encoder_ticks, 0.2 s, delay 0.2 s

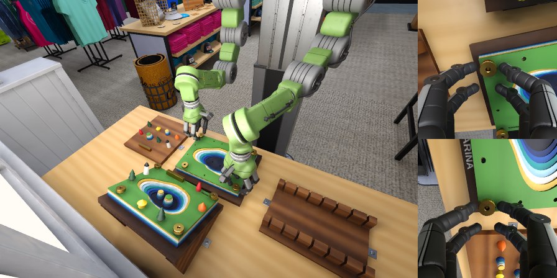R joints -4 -15 42 90 108 161 112, 437 -171 66, 0 0 -100, 100 1 0, 29, tips 18 -22 147, 18 22 146, -18 18 145, -18 -17 145. L joints -12 7 60 32 137 123 -130, 569 94 66, 0 0 -100, -16 -99 0, 31, tips 19 24 147, 18 -23 147, -18 -20 146, -18 21 146. Torso joints 758. Base. Camera 873 235 622, -55 -44 -71, -54 83 -10
2000,1882,2531,3069,3281,3882,3322,29,18,-22,147,18,22,146,-18,18,145,-18,-17,145,1911,2128,2734,2409,3612,3443,574,31,19,24,147,18,-23,147,-18,-20,146,-18,21,146,758,0,0,2048

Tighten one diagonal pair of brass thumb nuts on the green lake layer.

1990,1863,2621,2967,3367,3785,2856,29,18,-22,147,18,22,146,-18,22,146,-18,-22,146,1895,2175,2636,2485,3587,3486,1126,30,19,23,147,18,-23,147,-18,-22,147,-18,21,146,757,0,0,2048
